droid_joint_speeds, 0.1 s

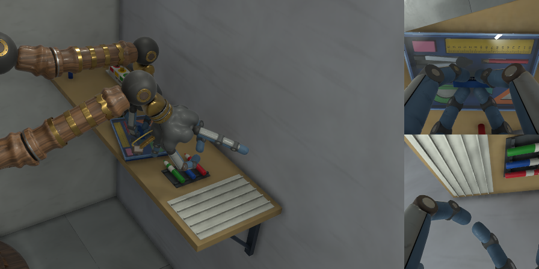R joints 43 6 -38 111 1 -78 -44, 720 -328 930, 61 -8 -79, 62 66 41, 10, tips 0 -15 163, 146 0 158, 0 15 163, -146 0 158. L joints -60 43 74 72 -41 -87 -56, 685 2 799, 0 0 -100, -64 77 0, 19, tips 0 21 177, 19 2 178, -1 -19 177, -19 -1 177. Torso joints 475. Camera 152 -1278 1770, 42 70 -57, 89 -44 11

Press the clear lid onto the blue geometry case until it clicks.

[0.00, 0.00, 0.00, 0.00, 0.00, 0.00, 0.00, 0.95, 0.000, 0.000, 0.000, 0.000, 0.000, 0.000, 0.000, 0.000, 0.000, 0.000, 0.000, 0.000, 0.02, -0.01, 0.00, -0.04, 0.01, 0.03, 0.01, 0.92, 0.000, 0.073, 0.035, 0.109, 0.013, 0.051, -0.011, -0.108, 0.051, -0.108, -0.008, 0.051, 0.000]
